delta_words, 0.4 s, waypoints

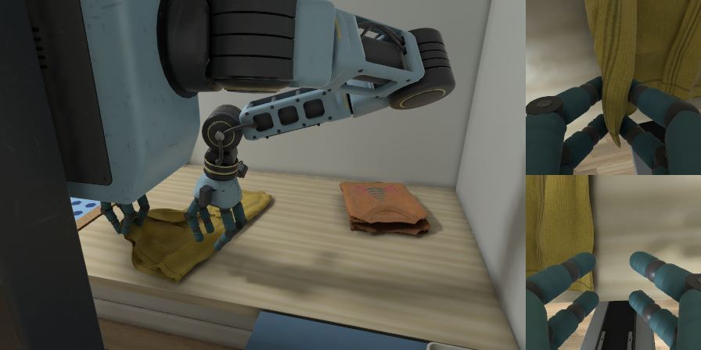R -101 385 639, -16 99 7, 88 17 -45, 25, tips 18 -21 131, 19 21 131, -19 21 131, -19 -21 131. L -285 388 697, 7 100 -2, 87 -7 -50, 0, tips 19 8 132, 19 -8 132, -19 -8 133, -19 8 133. Base. Camera 465, -1 38 93, 100 2 0

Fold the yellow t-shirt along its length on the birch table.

R right 41 up 5 away 2 tipaway 1 ccw 3 tipleft 2 open 1t500500501i500500500m500500500r500499500 L right 16 down 1 near 9 tipaway 3 ccw 3 tipleft 7t500468478i500545461m500544462r500457462 B500500500
